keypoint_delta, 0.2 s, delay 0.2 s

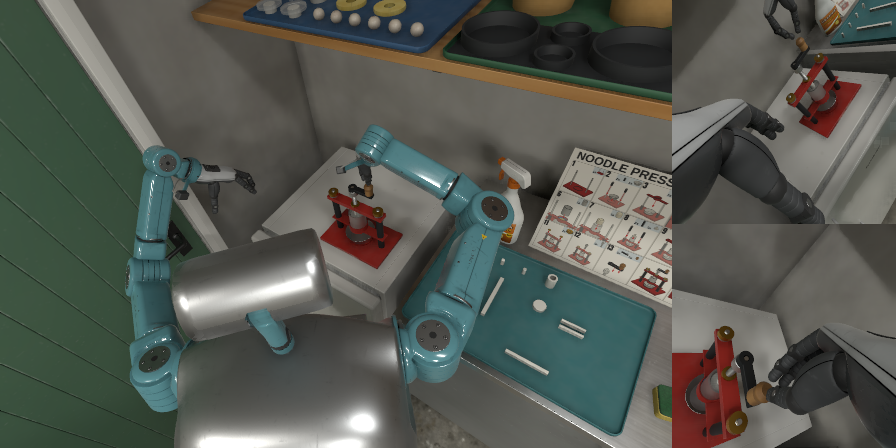R -25 732 775, 0 100 0, -13 0 99, 7, tips 15 37 124, 24 56 126, 7 61 128. L -397 714 732, 0 100 0, -84 0 -54, 96, tips 15 12 123, 21 -106 124, 4 -106 125. Base. Camera 986, -12 76 64, 99 15 0

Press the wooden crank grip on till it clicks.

R500496500500500496499500505t500497500i500503500m500498497 L500500500 B500500500
